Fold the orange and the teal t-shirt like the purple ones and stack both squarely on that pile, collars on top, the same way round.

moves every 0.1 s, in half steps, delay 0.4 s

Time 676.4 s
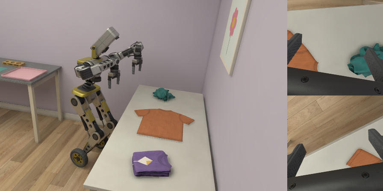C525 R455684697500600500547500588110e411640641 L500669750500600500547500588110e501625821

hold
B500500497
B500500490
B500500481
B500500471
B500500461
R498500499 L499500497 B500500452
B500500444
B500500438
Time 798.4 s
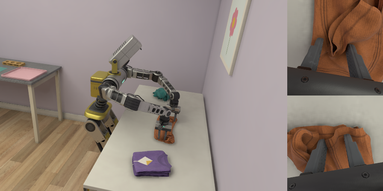C525 R553735592500600500401500517032e497651557 L578734657500600499409500540039e545664721

R500502500500500500494 L502500501500500500490
R501502498500500500494 L502500501500500500490
L500500500500500500494
R500502500 L500500500500500500495
hold
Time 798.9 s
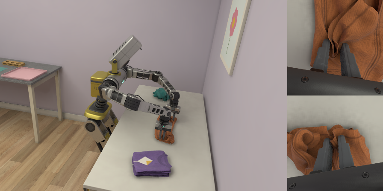C525 R553735592500600500401500517005e497651557 L577734657500600499409500540012e545664721

R500502500500500500490
hold
L500502500500500500490
hold
hold
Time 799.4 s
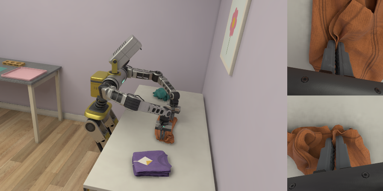C525 R553735592500600500401500517004e497651558 L578734657500600499409500540003e545664721

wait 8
R497492498 L494484503
R491482499e490486494 L486468508
R487474499498500499500e486480492 L481454512503500499500
R486468501e484482491 L479448516
R484466500e483482490 L478444515
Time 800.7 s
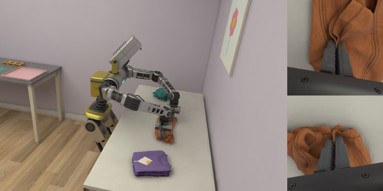C525 R553735592500600501401500517004e497651557 L577734658500600499409500540003e545664721

R484468500e485480494 L479448516
R487472502e485482494 L480454514
R490478501e488492493 L484464512
R496486500500498500500 L492478507
hold
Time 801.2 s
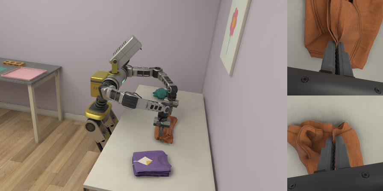C525 R549727592501600500401501517004e494647555 L572720661501600500409500540003e545657727

R500500500500500500500
hold
hold
hold
R499490502499500497500 L495484504499498497500
R497478505499502495500 L490462513499496495500
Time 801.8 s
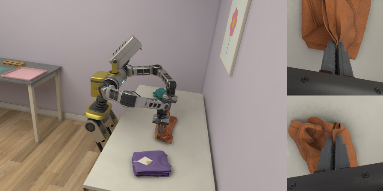C525 R547723593500600500401500516004e491644554 L570714663500600501408500540003e545653731

R498460508498502492500 L487434523496492491500
R500448512499502490500 L484418528495490488500
R502440513500502488500 L485406530496490486500
R503436511498502487500 L488404528497490485500e477444535
R503432511498504487500 L494404527496490486500
R505430512498504487500e485468503 L499406525496490486500
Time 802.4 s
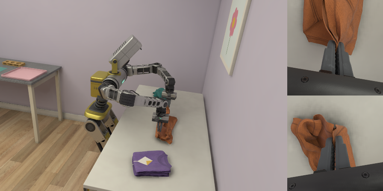C525 R547718594504600499402504517004e489642554 L568706666504600499407504537003e544649736

R509426512496502486500e485466505 L505408519496492484500
R512424511496500484500e487470506 L512410516496494479500
R518422508497500482500e487472506 L519410515494496478500
R526418508497500482500 L524410514494496478500
R530414508495500481500 L529412510494496478500
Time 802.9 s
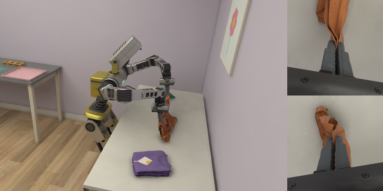C525 R548700597516599497403516520004e484635553 L565680674518598496406518528003e538635745

R534412508496500479500 L530414508494496478500
R535412507496500479500 L531414506495496476500
R535412507496500479500 L533414507495496476500
R534412506496500479500e500468521 L533414507495496476500
R532412505495500481500e497466521 L531412506494496478500
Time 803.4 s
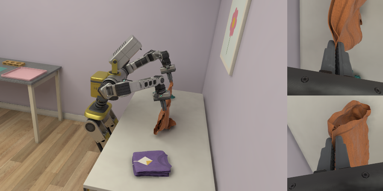C525 R554678599532595493407533519004e482627556 L571655677537593492410538522003e532626748

R529414505496500479500 L528412507494498478500
R529414505496500479500 L527412506495500476500
R529414505496500479500 L528412504495500476500
R528414504496500479500 L528412504495500476500
R526416503496500479500 L528416504497500477500
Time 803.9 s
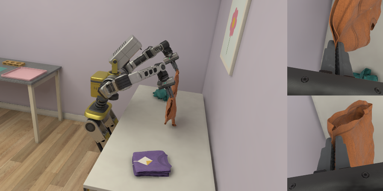C525 R563654601549587490415550517004e482619561 L579632679556582489419557516003e528618747

R523422504496500479500 L525422505496500479500
R519440504497500485500 L520438502497500485500
R513458501497500489500e496484514 L513458501498500487500
R507480500 L507478500
hold
